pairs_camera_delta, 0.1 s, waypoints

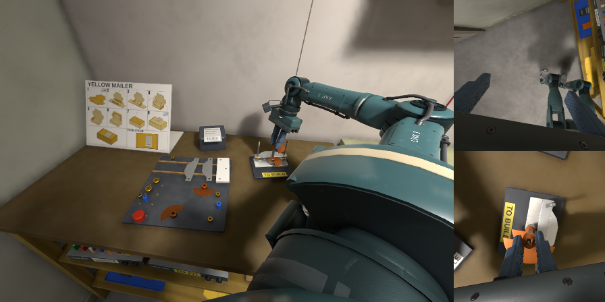R 183 -28 672, -20 84 51, -44 -54 72, 18. L -559 202 -36, 0 80 60, 67 -45 59, 110. Base. Head -48 37. Camera 499, 0 -80 -60

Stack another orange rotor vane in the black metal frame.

R: position x=+1 y=+36 z=+27 rotation rx=+0.1 ry=+0.7 rz=-0.1 grip=-9 | base forward=+0 left=+0 turn_left=+0.1 | head pan=+0.4 tilt=+0.0
